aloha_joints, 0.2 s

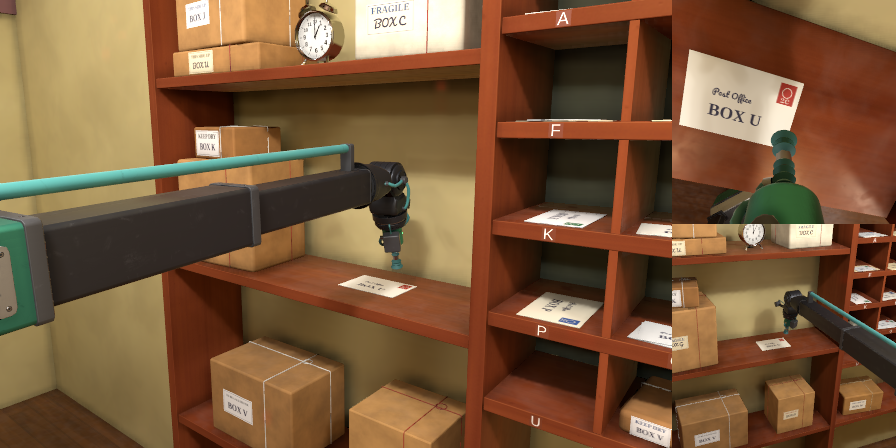R joints -50 91 260 274 0 -75 -25, 740 814 1016, 18 21 -96, 95 -28 12, 40. Torso joints 678. Camera 512 -252 1314, 9 98 -19, 100 -10 -1
[-0.868, 1.595, 0.260, 0.274, -0.002, -1.317, -0.436, 1.00, 0.678]

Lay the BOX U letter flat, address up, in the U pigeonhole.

[-0.867, 1.583, 0.273, 0.286, 0.003, -1.406, -0.437, 1.00, 0.678]
